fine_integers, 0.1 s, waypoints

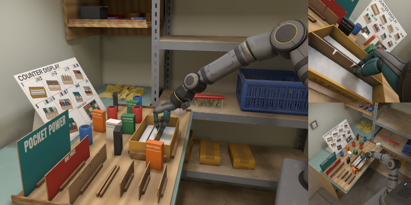R 592 -121 62, 4 6 -100, 99 16 5, 0, tips 13 34 104, 14 46 106, 5 37 56. Base. Camera 189 664 461, 46 -83 -32, -88 -48 1
59238,-12104,6171,-20320,-23845,-1179,0,1281,3422,10447,1354,4591,10587,526,3683,5588,0,0,0

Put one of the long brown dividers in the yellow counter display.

59204,-12094,6331,-20320,-23842,-1178,34,1280,3178,10456,1368,4827,10603,522,3685,5578,-8,67,0
